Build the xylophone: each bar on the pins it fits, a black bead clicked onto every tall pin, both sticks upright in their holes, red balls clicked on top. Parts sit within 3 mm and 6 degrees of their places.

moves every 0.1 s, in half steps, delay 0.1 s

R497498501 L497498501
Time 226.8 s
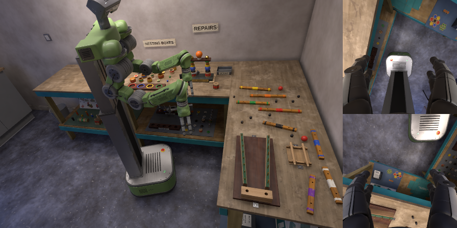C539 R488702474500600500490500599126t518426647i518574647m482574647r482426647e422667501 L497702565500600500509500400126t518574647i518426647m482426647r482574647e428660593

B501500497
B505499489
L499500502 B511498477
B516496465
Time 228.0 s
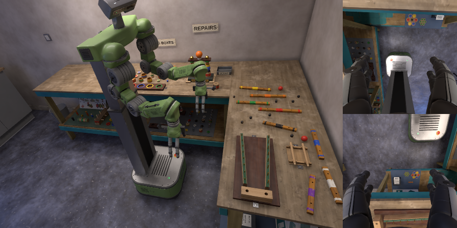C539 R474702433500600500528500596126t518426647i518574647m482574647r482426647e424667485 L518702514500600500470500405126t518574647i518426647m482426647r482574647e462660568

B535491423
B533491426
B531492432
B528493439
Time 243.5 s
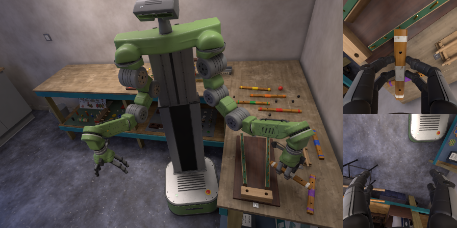C539 R392703405500600500600500503126t518426647i518574647m482574647r482426647e424668469 L595714389501600500577499563018t518517646i518483646m482484646r482518646e556679448

L420500505502462501500
L420500505502462501500
L421500503501462503500
L423500504499462502500
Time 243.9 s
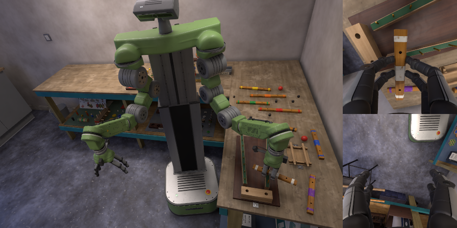C539 R392703405500600500600500503126t518426647i518574647m482574647r482426647e424668469 L578714390501600500556499583018t518517646i518483646m482484646r482518646e546680454

L425500505500464500500t500484493i500522491m500521491
L435500504500468500500
L448498504499474502500
L467498503501484503500
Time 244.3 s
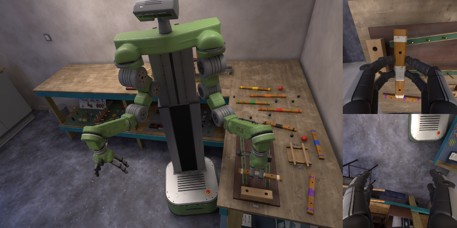C539 R392703405500600500600500503126t518426647i518574647m482574647r482426647e424668469 L563715391501600500533500594018t518517646i518483646m482484646r482518646e540680458

L483500502501492503500
hold
L499498502
hold
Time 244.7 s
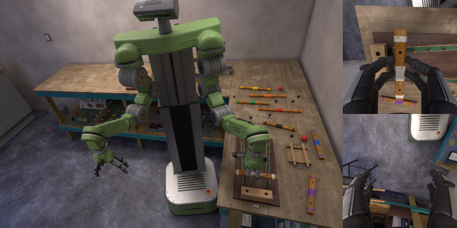C539 R392703405500600500600500503126t518426647i518574647m482574647r482426647e424668469 L559715391500600500528500596018t518517646i518483646m482484646r482518646e538680459

hold
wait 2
L502500501
L504500502
hold
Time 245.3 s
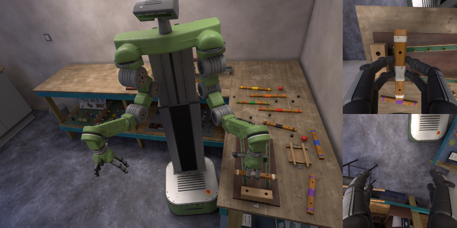C539 R392703405500600500600500503126t518426647i518574647m482574647r482426647e424668469 L560715391500600500528500596018t518517646i518483646m482484646r482518646e538680459

hold
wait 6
L504498497
L508498493498502499500
L507500495e503496495
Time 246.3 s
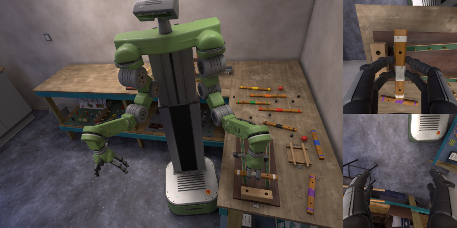C539 R392703405500600500600500503126t518426647i518574647m482574647r482426647e424668469 L560715390500600500528500596018t518517646i518483646m482484646r482518646e538680459

L503502499e501494498
L501504503e500498500
L500508504e499502502
L498516504e499506502
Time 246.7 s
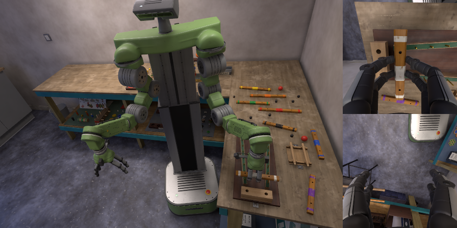C539 R392703405500600500600500503126t518426647i518574647m482574647r482426647e424668469 L561716390500600500529500596018t518517646i518483646m482484646r482518646e539679458

L499520502e499510502
L499514502e500508500
hold
hold
